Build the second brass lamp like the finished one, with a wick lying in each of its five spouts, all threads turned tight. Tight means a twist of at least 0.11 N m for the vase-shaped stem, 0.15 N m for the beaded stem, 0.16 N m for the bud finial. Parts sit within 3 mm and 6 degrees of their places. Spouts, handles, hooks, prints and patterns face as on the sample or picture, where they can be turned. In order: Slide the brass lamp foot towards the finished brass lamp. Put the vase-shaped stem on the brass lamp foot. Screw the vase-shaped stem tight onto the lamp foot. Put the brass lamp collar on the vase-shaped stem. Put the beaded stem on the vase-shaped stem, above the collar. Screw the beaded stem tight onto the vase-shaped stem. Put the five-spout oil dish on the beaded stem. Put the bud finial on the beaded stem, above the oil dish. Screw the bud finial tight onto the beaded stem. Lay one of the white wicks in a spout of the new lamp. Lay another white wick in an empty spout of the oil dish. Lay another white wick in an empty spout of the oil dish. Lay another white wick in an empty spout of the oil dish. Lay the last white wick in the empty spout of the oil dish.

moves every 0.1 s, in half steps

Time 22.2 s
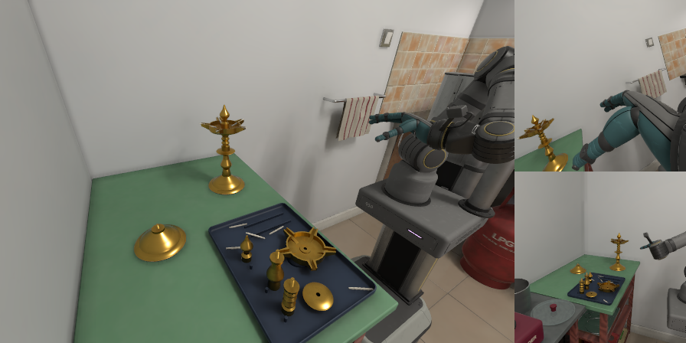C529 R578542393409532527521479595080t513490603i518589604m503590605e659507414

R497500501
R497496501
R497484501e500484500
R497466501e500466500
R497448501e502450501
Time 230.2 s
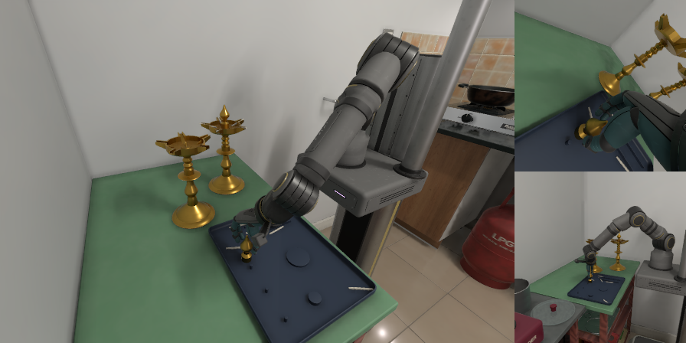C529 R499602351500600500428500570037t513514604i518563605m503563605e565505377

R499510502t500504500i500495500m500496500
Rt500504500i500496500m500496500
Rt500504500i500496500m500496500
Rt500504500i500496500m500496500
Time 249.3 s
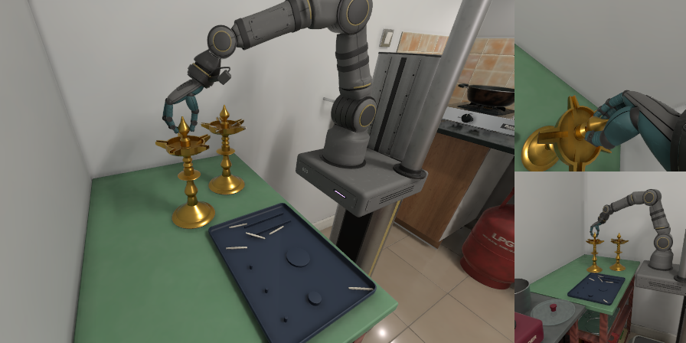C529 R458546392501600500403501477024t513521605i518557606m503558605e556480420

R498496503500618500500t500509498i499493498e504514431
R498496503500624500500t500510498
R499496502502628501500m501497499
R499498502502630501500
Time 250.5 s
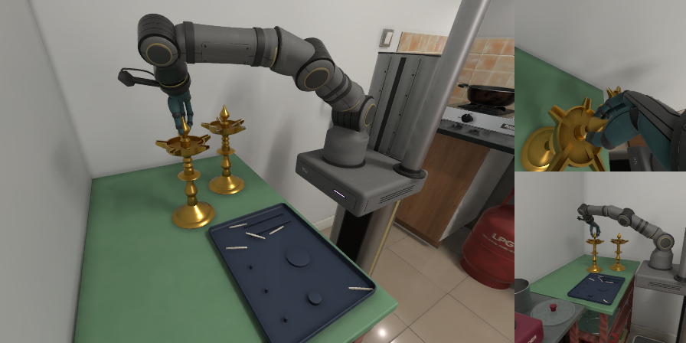C529 R457547393500600500503500600024t512521605i518556605m504557605e532508395

Rt502513497
Rt502514497i499492498
Rt500507498i500496499m500498499
R501498503500498500500t499500500i501500500m500501500
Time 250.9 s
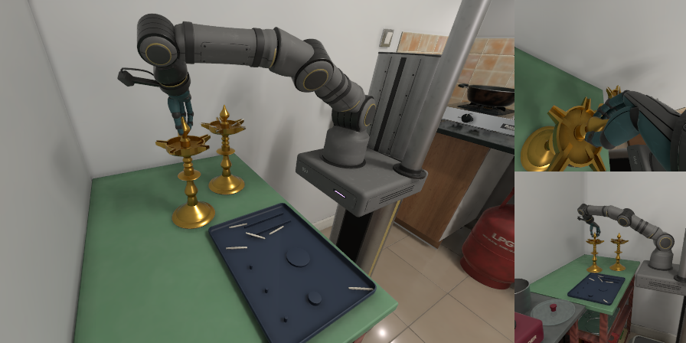C529 R457547393500600500504500600024t513520605i518557605m504557605e531509395

R501498503500482500500t499499500i500501500
R502498501500452500500t500499500i500502500m500502500
R503498499500420500500t500499500i499502500m500503500
R503498499500394500500t500498500i500503500m500503500
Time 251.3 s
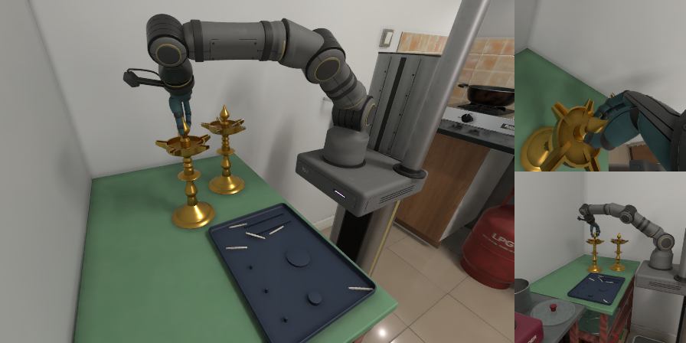C529 R457546393500600500490500599028t513518605i518558605m504559605e538502394

R503498499499380502500t500497500i500504500m500504500
R501498498499372502500t500498500
R501498498499370502500
R500498500500370500500
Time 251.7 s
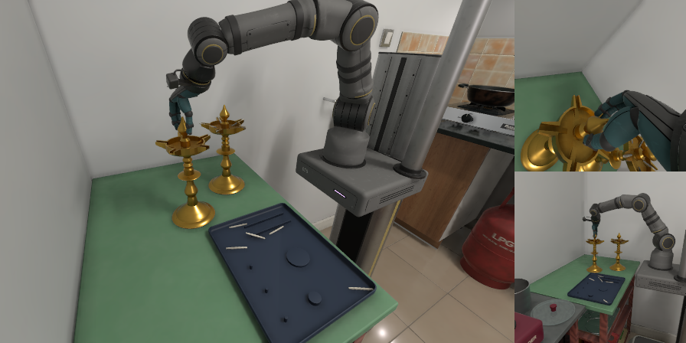C529 R458546392500600499422501562034t513516605i518562606m504563605e553486403

R499498502500374500500
R499498502499378502500
R497496501499382502500i499500500
R497496501499386502500
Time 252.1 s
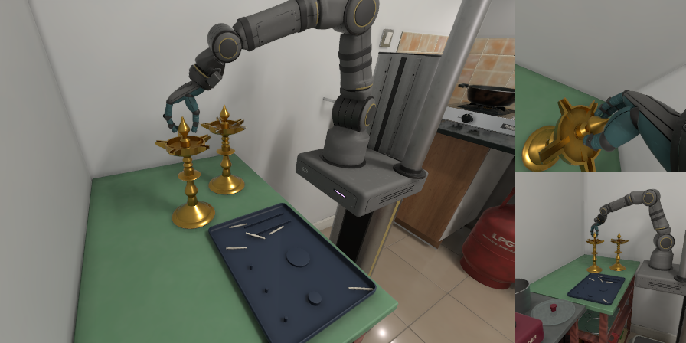C529 R458546392501600500400501494035t513515605i518563606m504563605e557480417

R496496502499388502500
R497498501497384501500t500501500
R497500501497378501500
R499500502497372501500
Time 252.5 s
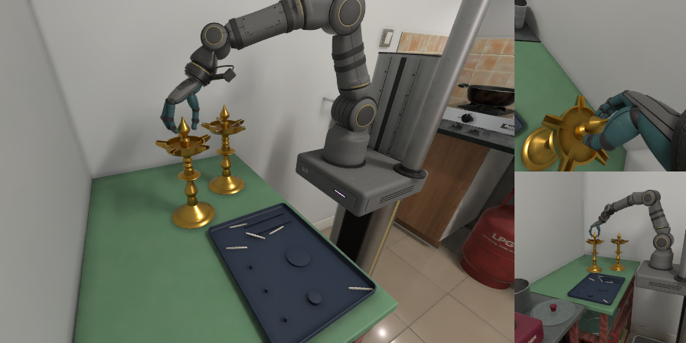C529 R458546392500600501425501433034t513516605i517563605m504563605e551481424

R499502502496370500500
R501502503497370498500
R501502503497372498500
R501502503498382499500
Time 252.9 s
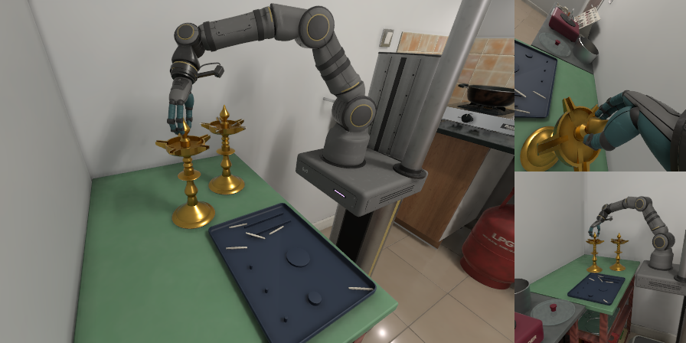C529 R458546392500600500483500402034t513516605i517563605m504563605e534491427

R499502502498398499500
R499502502500432500500
hold
hold
